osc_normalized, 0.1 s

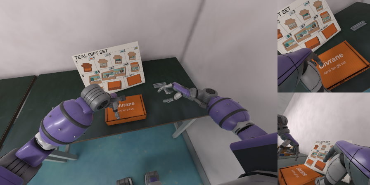R 422 -212 152, 8 80 -59, 71 37 60, 30, tips 15 16 125, 15 79 125, 6 43 74, -10 40 66. L 391 40 140, -23 -13 -96, -97 1 23, 54, tips 15 1 124, 15 -93 125, 6 -43 74, -10 -40 66. Base. Head -11 53. Camera 114 -15 640, 58 -12 -80, -20 -98 0

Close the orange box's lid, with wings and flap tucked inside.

[0.000, 0.000, 0.000, 0.000, 0.000, 0.000, 0.36, 0.000, 0.000, 0.000, 0.000, 0.000, 0.000, 0.000, 0.000, 0.000, 0.000, 0.000, 0.000, -0.033, 0.130, 0.056, 0.000, 0.000, 0.000, -0.13, 0.000, 0.000, 0.000, 0.000, 0.000, 0.000, 0.000, 0.000, 0.000, 0.000, 0.000, 0.000, 0.000, 0.000, 0.000, 0.000, 0.000]
